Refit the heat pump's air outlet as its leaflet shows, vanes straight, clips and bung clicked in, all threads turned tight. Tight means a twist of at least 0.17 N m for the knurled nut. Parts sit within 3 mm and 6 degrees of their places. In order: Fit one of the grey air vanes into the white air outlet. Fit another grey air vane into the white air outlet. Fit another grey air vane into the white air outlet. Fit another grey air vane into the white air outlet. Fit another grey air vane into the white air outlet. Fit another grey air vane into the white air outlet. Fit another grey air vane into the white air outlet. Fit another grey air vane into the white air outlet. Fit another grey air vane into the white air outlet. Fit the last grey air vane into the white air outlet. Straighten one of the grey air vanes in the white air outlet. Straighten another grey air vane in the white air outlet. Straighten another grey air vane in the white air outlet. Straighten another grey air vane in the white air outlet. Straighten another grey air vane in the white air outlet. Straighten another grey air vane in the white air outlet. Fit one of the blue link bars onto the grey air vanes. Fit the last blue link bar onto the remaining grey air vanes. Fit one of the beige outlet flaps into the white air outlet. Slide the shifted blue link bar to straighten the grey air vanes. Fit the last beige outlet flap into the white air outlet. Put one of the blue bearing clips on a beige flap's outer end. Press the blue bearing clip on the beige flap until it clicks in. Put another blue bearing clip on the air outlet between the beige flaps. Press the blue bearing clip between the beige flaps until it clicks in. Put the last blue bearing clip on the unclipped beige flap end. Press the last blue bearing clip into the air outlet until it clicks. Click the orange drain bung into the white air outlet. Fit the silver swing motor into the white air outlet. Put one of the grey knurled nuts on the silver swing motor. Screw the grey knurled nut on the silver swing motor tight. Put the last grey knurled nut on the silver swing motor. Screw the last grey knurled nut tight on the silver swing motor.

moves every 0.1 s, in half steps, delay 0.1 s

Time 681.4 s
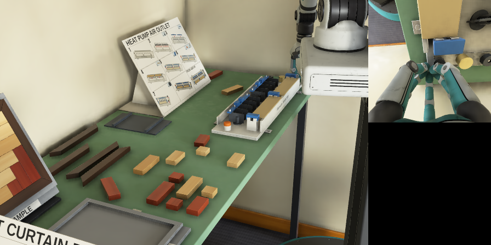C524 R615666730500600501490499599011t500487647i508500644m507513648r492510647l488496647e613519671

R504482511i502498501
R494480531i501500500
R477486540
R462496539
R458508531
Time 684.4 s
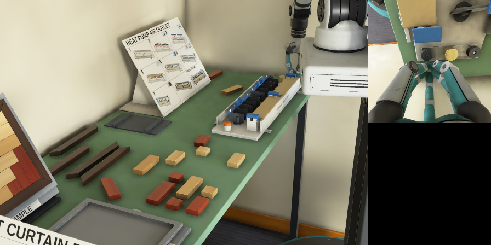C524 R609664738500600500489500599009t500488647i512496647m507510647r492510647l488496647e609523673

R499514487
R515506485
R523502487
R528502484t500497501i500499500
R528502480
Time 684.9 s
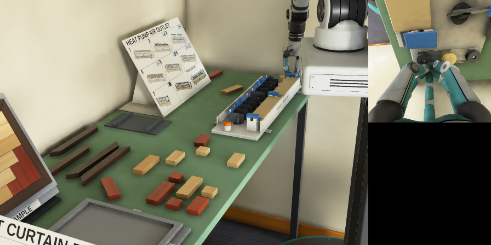C524 R610666736500600501490499599007t500491645i512497647m507511647r492510647l488497647e611523673

R522498474t500496501
R517498470t500497501i498497499m500499499
R514500464t500500501i495493499
R513500461t500501500i492489498
R510498465i494486500
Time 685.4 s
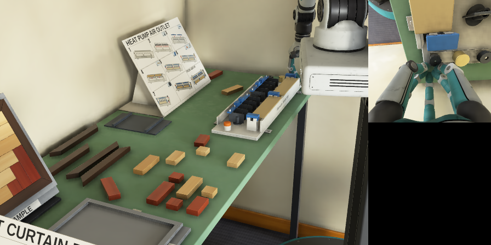C524 R615666732500600502490498600010t500487647i515509645m504513647r491510647l488496647e613519671

R508490470i494482501m502497500
R501478481i495481501m501497500
R490470510i501496501m500498500
R477476515i502500500
R468482513500498500500
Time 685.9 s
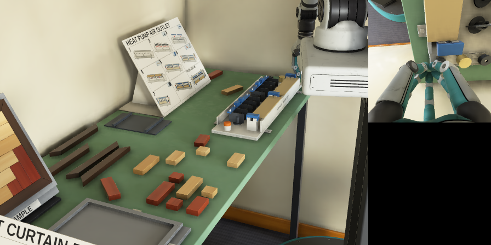C524 R615662729500600501490499599010t500487647i511495646m506511647r492510647l488496647e613517669

R472490511500484500500i501500500
R481498511500472500500i500500501
R491502505500480500500
R497500499500492500500
hold
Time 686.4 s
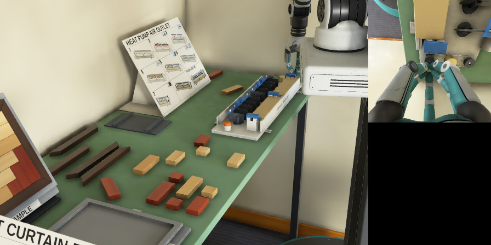C524 R609660732501600500476500597010t500487647i512496646m506511647r492510647l488496647e610517669

hold
Rt500491500i491503496m505507500r495508500l491498500
Ri483505488
Rt500492500i483506489m506507500l492497500
Ri484505488r498503500l496498500
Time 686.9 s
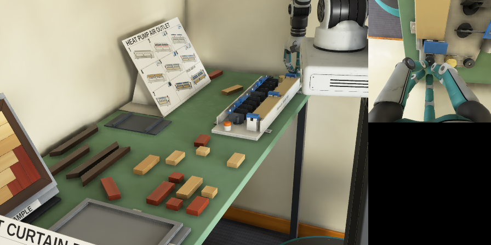C524 R609660732501600500476500597025t500479647i498500638m511516647r488517647l480494647e610517669

Ri486505486
Ri488504487l499500500
Ri492503489
Ri495502491
Ri497501492
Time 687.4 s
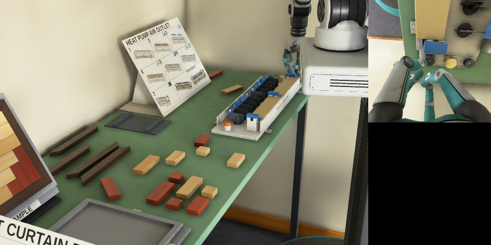C524 R609660732501600500476500597028t500478647i483506622m513518647r487518647l479493647e610517669

Ri497501493
Ri498501493
Ri498500493
R500500500498498501500i499500494
R500500500491486508500i499500494
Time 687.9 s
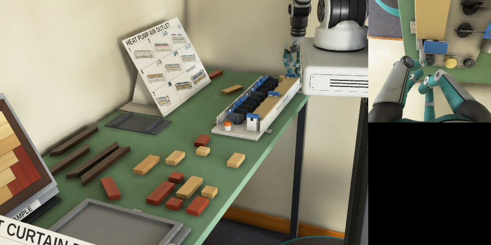C524 R609660732500600500475500597028t500478647i479507610m513518647r487518647l479493647e610517669

R500498500484468512500i500500494
R500498500489448509500i500500494
R501502497497434506500i500500494
R500502496502428508500i501500494
R497504495504428507500i501500494
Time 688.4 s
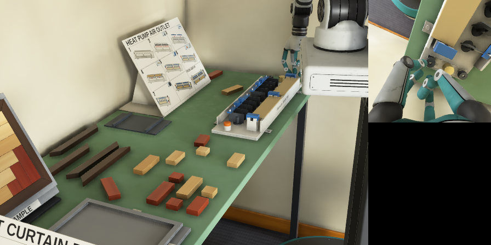C524 R609661732495599491432504573028t500478647i479507601m513518647r487518647l479493647e611520672

R496508493503436505500i501500494
R497514490502450503500i501500495
R497516490502464503500
R496516493502476503500i500500498
R497514495
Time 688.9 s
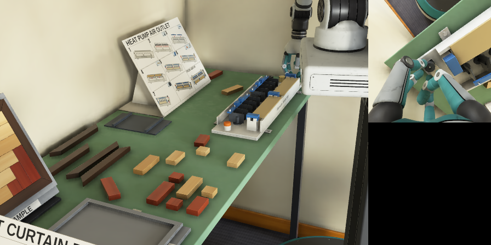C524 R608665730495599491408499539028t500478647i480507594m513518647r487518647l479493647e611522673

R500512496
R500508496
R499504498
R499502498
hold
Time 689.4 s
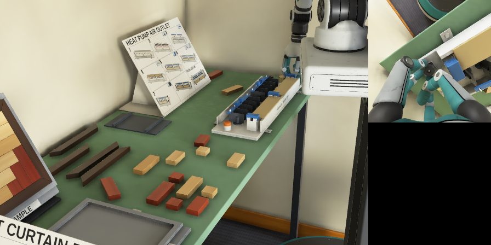C524 R608667730495599491407499538028t500478647i480507593m513518647r487518647l479493647e611523674

hold
hold
Rt500518496m494492499r507491498l509503499
Rt500523490m490485490r511485490l517506490
Rt500524488m490485490r511485490l517506490
Rt500527484m490485490r511485490l517505490
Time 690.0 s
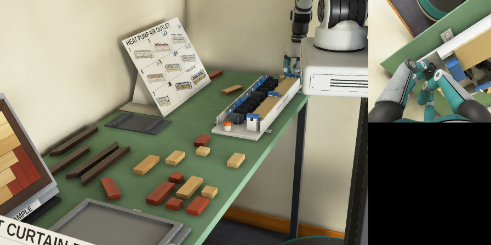C524 R609667730495599491408499538018t500484647i480507593m510514646r490515646l484496645e611523674

Rt500527484m490485490r510486491l517504490
Rl518503490
Rm489485489r510484490l518502489
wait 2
R495498498499514498500
R495498498500532496500
R495498498500548496500
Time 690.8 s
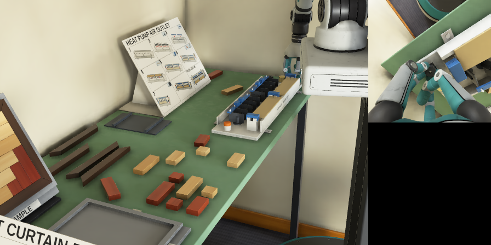C524 R609667730496600491411500545018t500485648i480507593m511515646r491516647l484497645e611523674

R495498498498560497500
R495496498497566495500
R494496497497566495500
R494496497498562497500
R494496497498554497500
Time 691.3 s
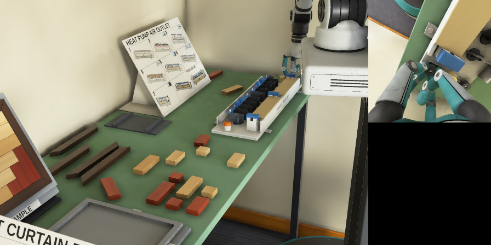C524 R609667730496600491442505581018t500485648i480507593m515512646r495516646l485498645e611523674

R492496498498544497500
R490498499499534498500
R490498499501522497500
R490496499502512499500
R490496499500506500500
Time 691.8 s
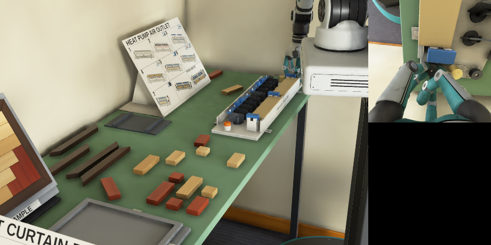C524 R610667730496600491473507596019t500486647i480507593m519511646r498518645l487498643e611523674

hold
hold
R490496499501488502500
R488496500502474503500
R490496499501480502500
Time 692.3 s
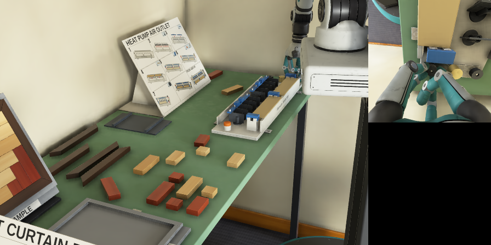C524 R610667730496600491468507594019t500486647i480507593m518511646r497518646l487497643e611523674

hold
R491498500
hold
Rt500510493m501502500r497501499l497499498
Rt500488498m503504500r495507500l492497500
Rm503505500l492497500
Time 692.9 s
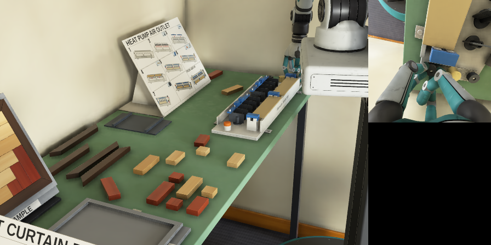C524 R609667730496600491462507592021t500485647i480507593m517512646r495518646l485496643e611523674

R493498499t500488497m504506500r495507499l492498499
Rt500492500m506508502r499502500l492498499
Rt500499502m508509505r501499501l495499500
R497500499500500500500t500503503m507506505r502498501l498499500
Rm504503504
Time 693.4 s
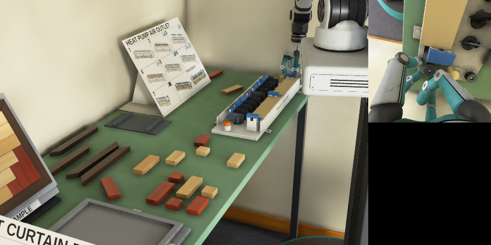C524 R609667730496600492462506592034t500472646i480507593m518514645r491524646l475493642e611523674

hold
Rt500501500m503503503
Rm502503503
Rm502504502
hold
R498502497500498500500m501505500
R498500497500488500500m501505499
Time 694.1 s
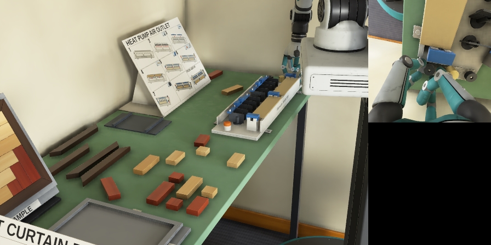C524 R609666730495600492462506592031t500476647i480507593m518513647r492522646l475492642e611523674

R499498498501474502500m502506499
R497498499502450503500m504504499
R499498498503430505500m505503500
R499498498503422505500m505499502
R501500497503428505500t500501500m498499501r498498500l502500502
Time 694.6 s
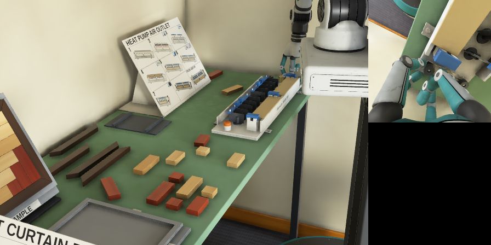C524 R608666730495600491427503569034t500476647i480507593m520517645r492522646l475492642e611523673

R499502498503446505500m494500501r496497501l504501503
R499502498502464503500t500502500m493501500r496497501
R499500498501482502500t500501499m495501500r497497500l502501502
hold
Rl500500501
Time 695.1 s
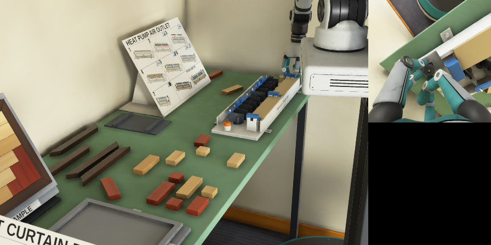C524 R608667730495600491407499538029t500477647i480507593m514518647r488519647l478493646e611523674

hold
Rt500510500m494493500r505493500l508502500
Rt500521494m490488493r509486492l515505493
Rt500523490m489486490r510485490l517505490
R499498498t500527485m489486490r510485490l517505490
Rt500527484m489486490r509484490l517505490
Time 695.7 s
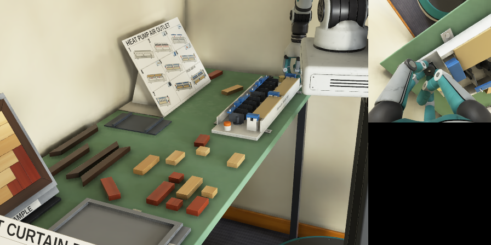C524 R609667730496600491407499538019t500483648i480507593m511515646r491515645l484495645e611523674

Rr508484489l517504489
Rm489484489r507483488
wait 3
R496498497499516498500
R496498497499532498500
R495498496498548497500
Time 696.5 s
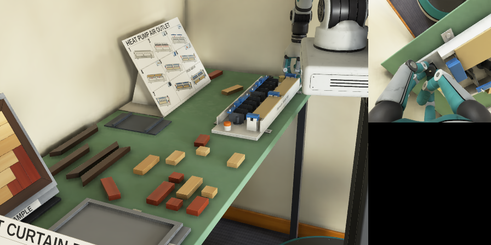C524 R609667730496600491410501544019t500484648i480507593m512515647r492515645l485496644e611523674

R495498496500560496500
R494498497499566494500
R495496498497568495500
R495496498498562497500
R496496497498556497500
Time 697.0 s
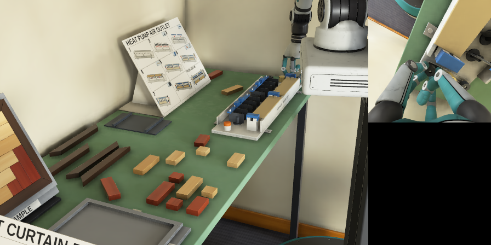C524 R609667730496600491446505584018t500485648i480507593m515510645r497518644l485501643e611523674

R495496498498546497500
R495496498499534498500
R492496498502522499500
R492494498500512500500
R492494498500506500500
